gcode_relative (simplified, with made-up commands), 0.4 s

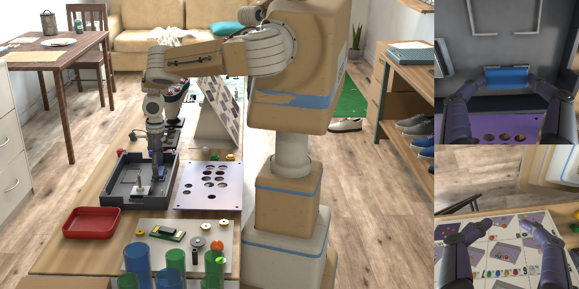R 239 -373 162, 0 0 -100, -13 99 0, 46, tips 0 -32 146, 0 31 147. L 425 77 33, 2 -2 -100, 32 -95 2, 64, tips 0 41 146, 0 -40 147. Base. Camera -229 1249 749, 32 -85 -43, -94 -35 -2

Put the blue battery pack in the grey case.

T1 G91 G1 X0.0 Y0.0 Z0.0 A0.0 B0.0 C0.0 S46.1
T2 G91 G1 X0.0 Y0.0 Z0.0 A0.0 B0.0 C0.0 S64.3
T2 M100 (thumb) 0.0 20.7 3.1
T2 M100 (index) 0.0 -28.0 5.1
